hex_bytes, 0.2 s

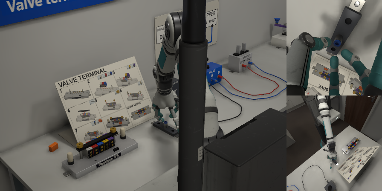R 69 864 1512, 4 96 27, -99 8 -15, 29, tips 0 -23 146, 113 -37 129, 13 18 147, -13 19 147, -113 -37 129. Base. Camera 935, -2 45 89, 100 3 0

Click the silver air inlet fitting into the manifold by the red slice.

801802819800800800D0C800800800800800800800800800800800800800800800800800800
